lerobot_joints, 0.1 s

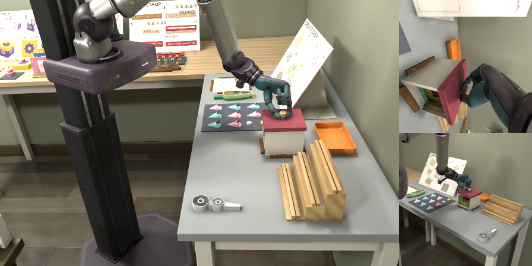R joints -28 63 17 100 45 -56 -87, 557 267 118, 57 -50 -65, 68 73 3, 10, tips 13 28 124, 15 61 125, 7 45 63, -10 43 56, -22 42 51. Torso joints 863. Base. Camera 981 -693 669, -54 67 -50, 81 59 -8
{"j1.pos": -28.4, "j2.pos": 63.4, "j3.pos": 16.6, "j4.pos": 100.4, "j5.pos": 45.3, "j6.pos": -55.7, "j7.pos": -87.4, "grip.pos": 11, "thumb_x.pos": 12.9, "thumb_y.pos": 27.9, "thumb_z.pos": 124.3, "index_x.pos": 15.4, "index_y.pos": 61.3, "index_z.pos": 125.4, "middle_x.pos": 6.9, "middle_y.pos": 44.8, "middle_z.pos": 62.8, "ring_x.pos": -10.0, "ring_y.pos": 43.1, "ring_z.pos": 55.6, "little_x.pos": -22.0, "little_y.pos": 41.8, "little_z.pos": 51.1, "t1.pos": 863.3, "forward.pos": 0.0, "left.pos": 0.0, "turn_left.pos": 0.0}

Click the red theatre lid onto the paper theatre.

{"j1.pos": -28.3, "j2.pos": 62.2, "j3.pos": 16.7, "j4.pos": 101.0, "j5.pos": 46.4, "j6.pos": -54.5, "j7.pos": -88.4, "grip.pos": 0, "thumb_x.pos": 16.1, "thumb_y.pos": 38.0, "thumb_z.pos": 122.1, "index_x.pos": 17.3, "index_y.pos": 52.1, "index_z.pos": 122.8, "middle_x.pos": 6.8, "middle_y.pos": 44.8, "middle_z.pos": 62.7, "ring_x.pos": -10.3, "ring_y.pos": 42.5, "ring_z.pos": 55.7, "little_x.pos": -21.4, "little_y.pos": 41.4, "little_z.pos": 51.2, "t1.pos": 863.3, "forward.pos": 0.0, "left.pos": 0.1, "turn_left.pos": 0.0}
